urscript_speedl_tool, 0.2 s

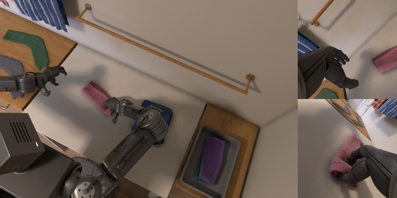R -127 1183 489, -8 99 7, -75 -11 65, 27, tips 12 19 104, 17 57 105, 3 59 104, -11 60 102, -23 63 92. L -370 1017 577, 14 97 22, -50 26 -83, 53, tips 13 -7 105, 18 -72 106, 3 -72 106, -11 -72 102, -22 -72 93. Base. Camera 1999, 7 90 43, 100 -8 0

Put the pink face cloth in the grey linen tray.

speedl(in_tool([0.001, 0.005, 0.000, 0.00, 0.00, 0.00]), a=5) # right
rq_move(168) # right
set_thumb([0.001, 0.021, 0.000]) # right
set_index([-0.001, -0.007, 0.003]) # right
set_middle([0.000, 0.009, -0.003]) # right
set_ring([-0.001, -0.015, 0.000]) # right
set_little([-0.001, -0.016, 0.000]) # right
speedl(in_tool([0.000, 0.000, 0.000, 0.00, 0.00, 0.00]), a=5) # left
rq_move(87) # left
set_thumb([0.000, 0.000, 0.000]) # left
set_index([0.000, 0.000, 0.000]) # left
set_middle([0.000, 0.000, 0.000]) # left
set_ring([0.000, 0.000, 0.000]) # left
set_little([0.000, 0.000, 0.000]) # left
set_base([0.000, 0.000, 0.00])
